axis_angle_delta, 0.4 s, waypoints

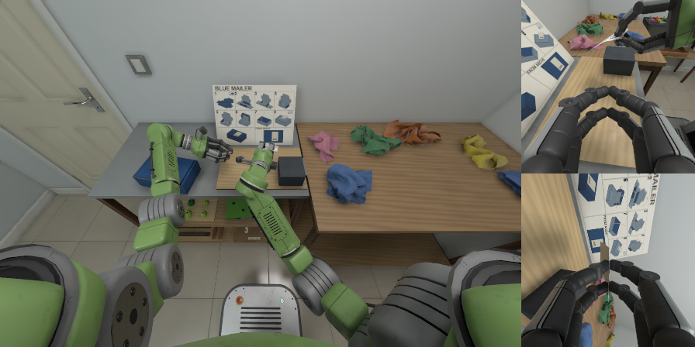R 614 -23 1044, 92 -20 -34, 33 -7 94, 0, tips 18 -3 146, 18 7 146, -18 5 146, -18 -5 145. L 629 145 1003, 9 -88 -47, -99 -10 0, 0, tips 19 7 147, 18 -6 147, -18 -7 147, -18 6 147. Base. Camera 109 2 1537, 61 0 -79, 1 -100 0

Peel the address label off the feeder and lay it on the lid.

right position: 0.0 -0.2 0.0; rotation: -0.65 0.54 0.54 0.1; gripper: 0.0; thumb: 0.0 1.6 -0.9; index: 0.0 -2.4 -1.3; middle: 0.0 -2.4 -1.4; ring: 0.0 2.1 -1.1
left position: 0.0 -0.2 0.1; thumb: 0.0 -0.4 -0.2; index: 0.0 0.5 -0.2; middle: 0.0 0.5 -0.3; ring: 0.0 -0.5 -0.2
base: 0.0 2.9 0.1
